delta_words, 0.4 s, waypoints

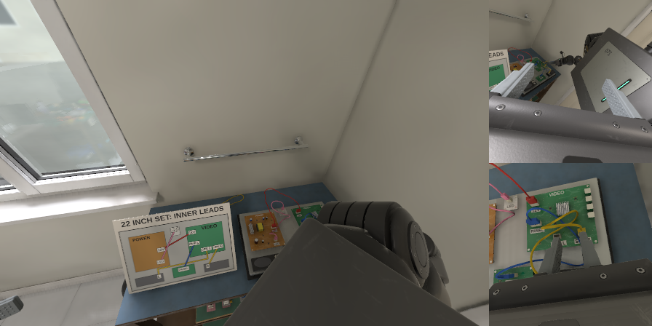R 411 657 407, -17 74 65, 97 0 25, 29. L -275 251 3, 86 7 51, 49 -38 -78, 110. Base. Head -46 38. Camera 785, 0 61 79, 100 0 0

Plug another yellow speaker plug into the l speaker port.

R left 60 up 33 away 19 tipnear 5 ccw 31 tipleft 3 L right 1 away 2 tipaway 0 B500500500
